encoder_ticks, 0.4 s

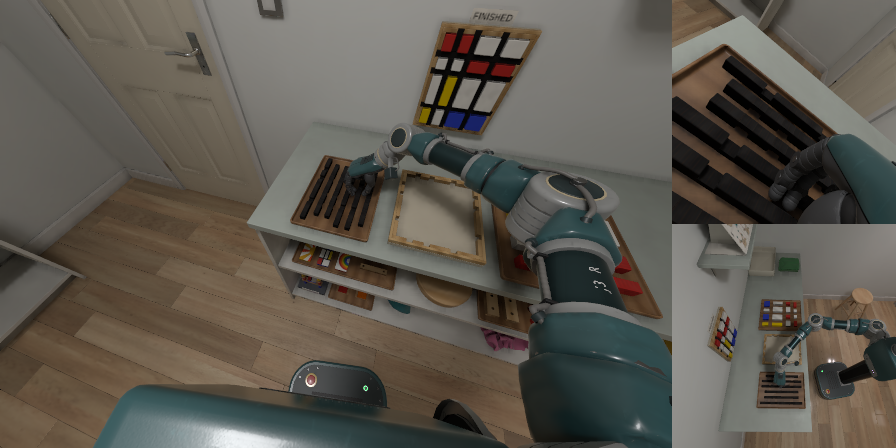R joints 81 25 -94 65 114 -53 -52, 632 -4 31, 0 -1 -100, 18 98 -1, 19, tips 15 29 124, 24 64 125, 6 64 126, -10 40 66, -21 39 60. Torso joints 644. Base. Camera 127 6 555, 58 7 -81, 12 -99 0
2967,2335,976,2782,3341,1445,1460,19,15,29,124,24,64,125,6,64,126,-10,40,66,-21,39,60,644,0,0,2048

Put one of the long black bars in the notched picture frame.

2957,2333,979,2774,3340,1447,1450,19,15,30,124,24,64,125,6,64,126,-10,41,66,-21,39,60,644,0,0,2048
